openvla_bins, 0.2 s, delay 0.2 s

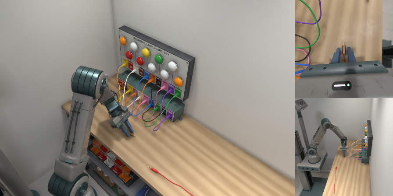R -92 178 1198, 47 82 33, -54 56 -62, 22. Base. Camera 960, 1 -74 -68

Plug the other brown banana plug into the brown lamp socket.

128 128 128 128 128 128 0 128 128 128
